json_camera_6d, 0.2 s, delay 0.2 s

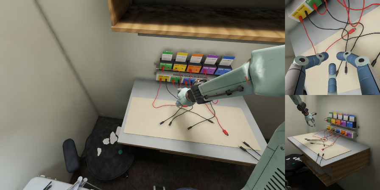R 223 24 690, -2 14 99, 36 93 -12, 22, tips 0 -19 146, 16 9 146, -17 9 146. Base. Head 8 50. Camera 1555, 0 -64 -77
{"arm": {"position": [0.223, 0.024, 0.690], "rotation": [0.933, -0.352, 0.069, 0.358, 0.926, -0.122], "gripper": 0.022, "thumb": [0.000, -0.019, 0.146], "index": [0.016, 0.009, 0.146], "middle": [-0.017, 0.009, 0.146]}, "base": [0.000, 0.000, 0.000], "head": [0.141, 0.871]}

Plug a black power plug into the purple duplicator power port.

{"arm": {"position": [0.305, 0.081, 0.671], "rotation": [0.915, -0.366, 0.170, 0.393, 0.903, -0.174], "gripper": 0.023, "thumb": [0.000, -0.020, 0.146], "index": [0.016, 0.010, 0.146], "middle": [-0.017, 0.009, 0.146]}, "base": [0.000, 0.000, 0.000], "head": [0.141, 0.872]}
